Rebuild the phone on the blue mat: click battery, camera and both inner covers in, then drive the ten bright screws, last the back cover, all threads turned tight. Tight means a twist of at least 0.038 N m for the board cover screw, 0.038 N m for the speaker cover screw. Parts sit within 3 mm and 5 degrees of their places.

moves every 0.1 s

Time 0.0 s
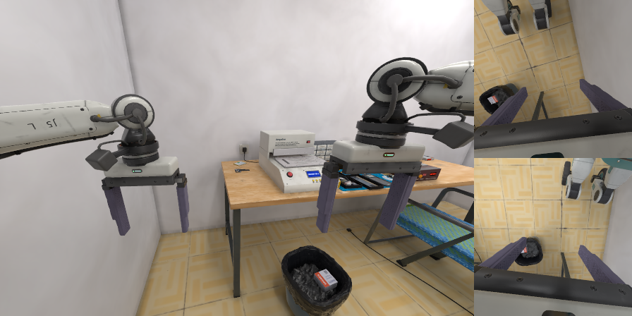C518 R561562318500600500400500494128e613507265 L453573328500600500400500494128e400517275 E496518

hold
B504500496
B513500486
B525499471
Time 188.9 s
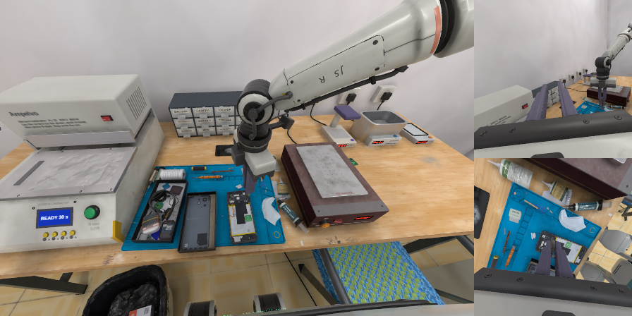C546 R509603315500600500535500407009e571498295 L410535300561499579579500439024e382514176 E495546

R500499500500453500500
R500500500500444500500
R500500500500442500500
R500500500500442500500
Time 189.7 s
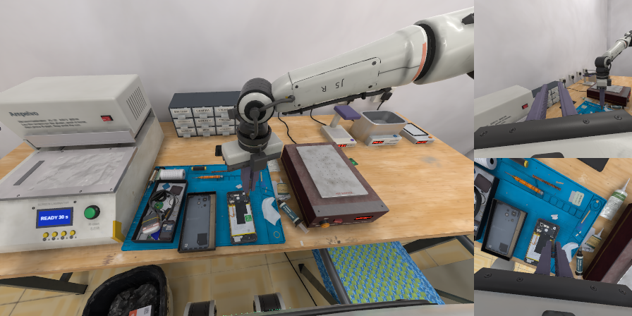C546 R509603315500600500589500545009e578510300 L410535300561499579579500439024e382514176 E495546

R501500501500441500500
R501500500500442500500e504508502
R500500500500442500500
R499500500500442500500
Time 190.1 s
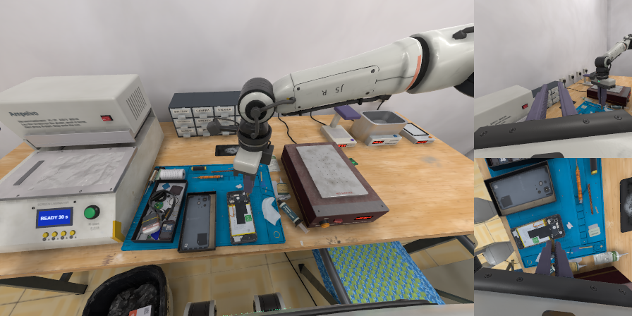C546 R509603315500600500521500598009e580514301 L410535300561499579579500439024e382514176 E495546

R500501500500442500500
R500500501500441500500e502507502
R500500500500441500500
R500500500500442500500
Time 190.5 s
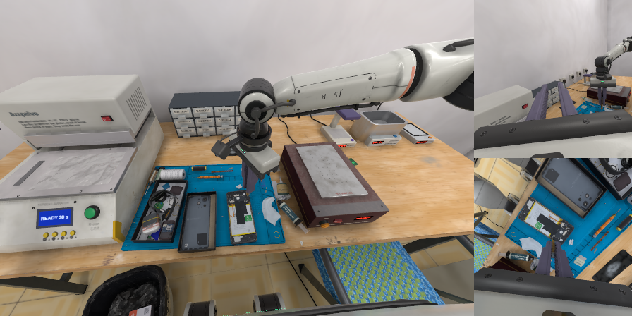C546 R509603315500600500437500577009e581519302 L410535300561499579579500439024e382514176 E495546

R500500500500442500500
R500500500500442499500e501505501
R499500500500442499500
R499500500500441500500
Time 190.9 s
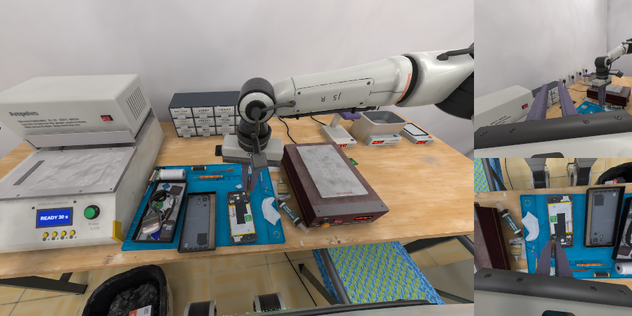C546 R509603315500600500401500511009e582522303 L410535300561499579579500439024e382514176 E495546

R500500500500445500500
R501502499500466500500
R500503499500493500500e500499500
R500502500500523500500
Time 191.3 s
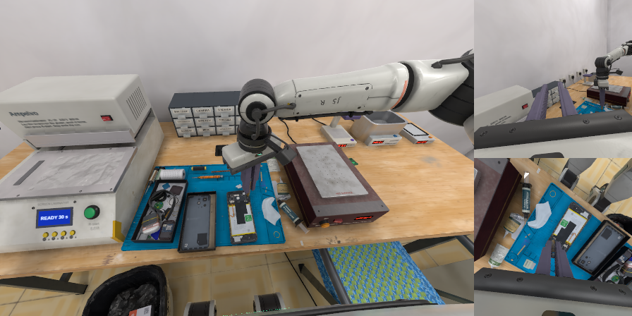C546 R509603315500600500412500452009e583524303 L410535300561499579579500439024e382514176 E495546

R500502500500547500500
R500502500500557500500e498493499
R501502500500559500500
R501502500500560500500
